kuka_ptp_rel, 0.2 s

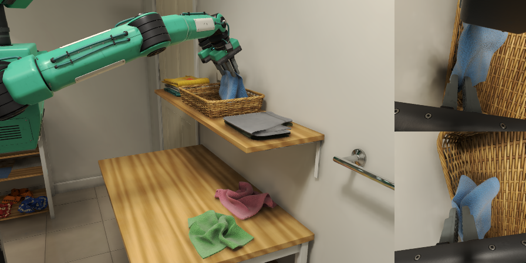R joints 109 2 -108 45 101 -64 -48, 854 8 495, 50 13 -86, -87 1 -50, 8. L joints 96 17 -77 55 75 -77 -54, 857 110 488, 48 -15 -86, -87 0 -49, 8. Torso joints 721. Base. Camera 228 -1192 679, 34 89 -30, 93 -37 -2

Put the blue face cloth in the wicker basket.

R: PTP_REL {A1 0.34, A2 1.63, A3 -0.34, A4 4.57, A5 -0.25, A6 -0.47, A7 2.80}
R: GRIP(4.6)
L: PTP_REL {A1 -0.55, A2 1.70, A3 -0.49, A4 3.99, A5 0.65, A6 -1.28, A7 2.37}
L: GRIP(4.9)
